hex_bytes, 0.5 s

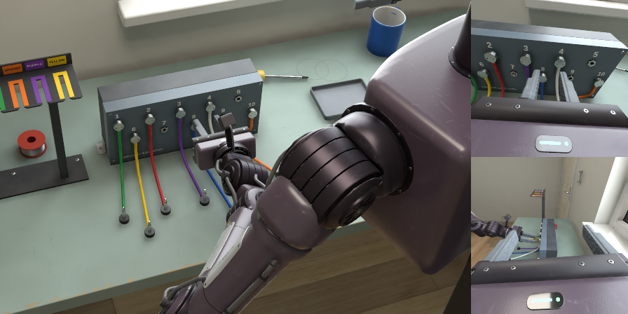R 262 865 1263, -94 7 -32, -33 -13 94, 110. L 5 1090 1088, -33 26 91, 94 0 34, 31. Camera 1199, 4 74 68, 100 -5 0

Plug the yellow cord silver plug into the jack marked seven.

8007FD8067FF80080000066A2EE7BF7FF800800B72
